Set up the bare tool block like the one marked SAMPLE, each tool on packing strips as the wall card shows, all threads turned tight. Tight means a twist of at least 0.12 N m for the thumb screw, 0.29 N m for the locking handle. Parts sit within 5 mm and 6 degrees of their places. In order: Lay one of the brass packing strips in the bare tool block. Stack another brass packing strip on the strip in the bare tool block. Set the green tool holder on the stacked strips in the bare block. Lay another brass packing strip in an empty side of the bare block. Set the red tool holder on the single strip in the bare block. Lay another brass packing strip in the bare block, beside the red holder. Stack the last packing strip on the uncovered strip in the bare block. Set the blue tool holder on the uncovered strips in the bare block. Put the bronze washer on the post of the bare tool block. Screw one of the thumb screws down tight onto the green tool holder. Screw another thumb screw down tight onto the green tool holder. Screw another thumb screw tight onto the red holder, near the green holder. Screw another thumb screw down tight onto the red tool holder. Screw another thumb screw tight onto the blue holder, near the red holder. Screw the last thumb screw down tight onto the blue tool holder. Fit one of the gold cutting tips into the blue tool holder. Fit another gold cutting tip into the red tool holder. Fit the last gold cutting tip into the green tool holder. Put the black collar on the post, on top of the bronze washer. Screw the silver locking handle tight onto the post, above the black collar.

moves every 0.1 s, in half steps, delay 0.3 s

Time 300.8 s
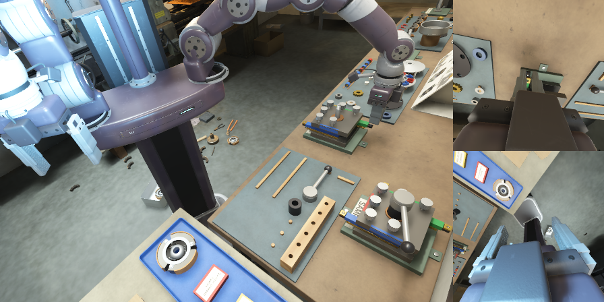C542 R416573336500600499401500488094e391484392 L600635415500600500434500425012e545536426

L497510500
L497508500
L497506500
L499504501
L499502501
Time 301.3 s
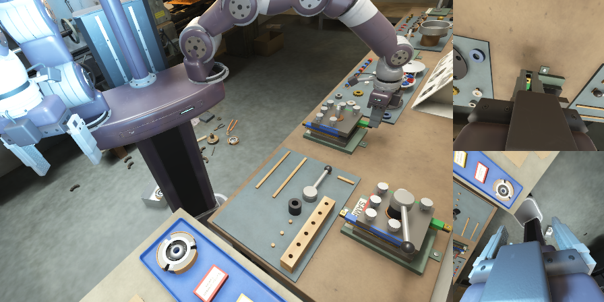C542 R416573336500600499401500488094e391484392 L600639415500600500434500425012e546539426

hold
hold
L497500500500500500510
hold
hold
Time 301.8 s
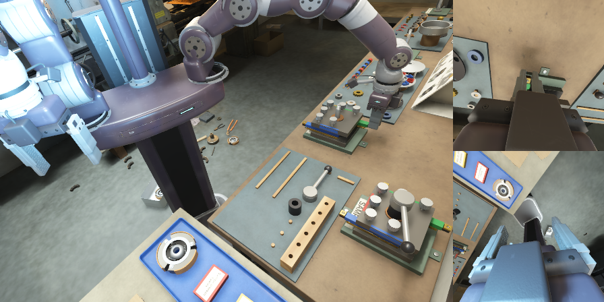C542 R415573336500600499401500488094e391484392 L600640415500600500434500425012e546540426

hold
L496490501
L496478501
L490470496
L480464485500502500500
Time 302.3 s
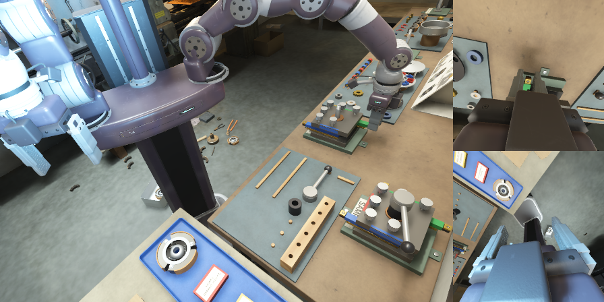C542 R416573336500600499401500488094e391484392 L600641415500600500434500425022e546541426

L457464467
L430464442500502500500
L408470425500502500528
L397480416500504500500
L394490413
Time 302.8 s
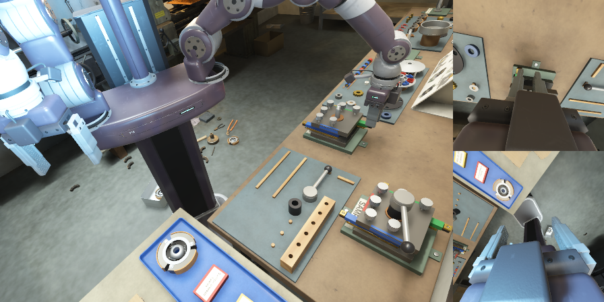C542 R416573336500600499401500488094e391484392 L594633410500600500434500425022e543533424

L394496413500504503500
L393502414500504503500
L393508414499504501500
L394514413499504501500
L393516412
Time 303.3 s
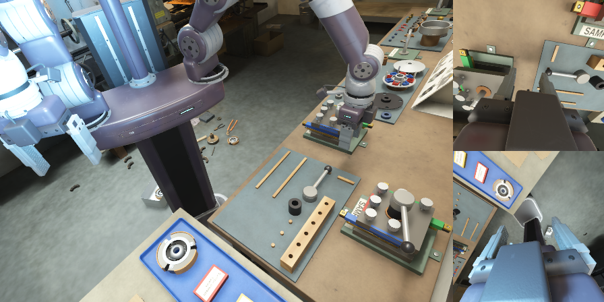C542 R415573335500600499401500488094e391484392 L567630387501600500431501427050e529520411

L396518414499504501500
L401520417
L412520429499502501500
L428520442499502501500
L448518458499502501500
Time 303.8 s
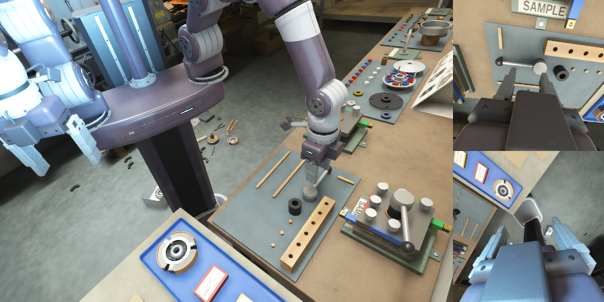C542 R415573335500600499401500488094e391484392 L540634363501600501429501430050e514520395

L467514474499502501500
L480508485
hold
hold
hold
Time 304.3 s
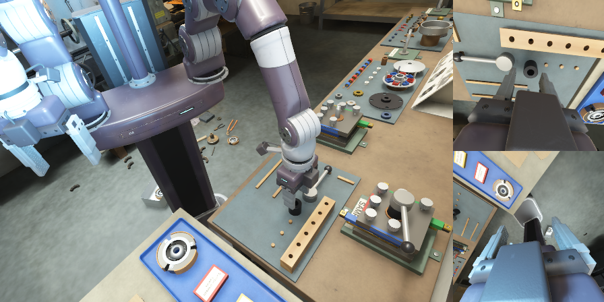C542 R415573335500600499401500488094e391484392 L525639350500600500428501431050e505524385

L499508501
L500516500
L500520500
L500518500
L499514501
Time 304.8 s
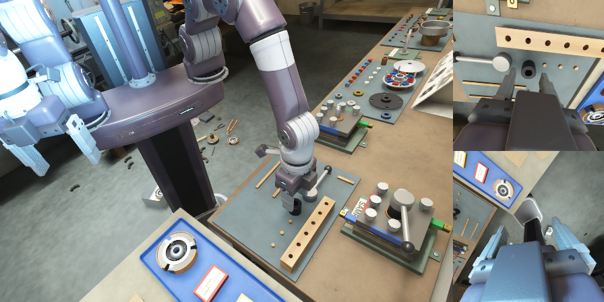C542 R415573335500600499401500488094e391484392 L525640350500600500428500431050e505525384

L499510501
hold
L499502501500500500460
L499500501500500500460
L499498501500500500464
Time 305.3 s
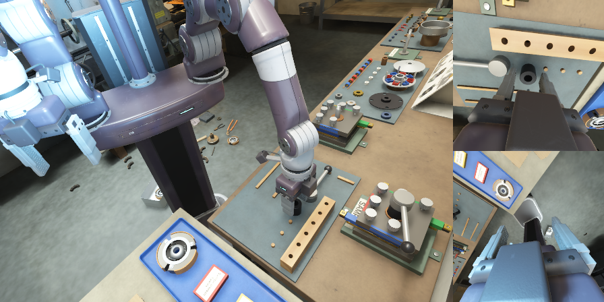C542 R415573335500600499401500488094e391484392 L525645350500600500428500431050e506529383

hold
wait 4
L500482503
L501464504
L507450513500496500500
L516444529500490500500
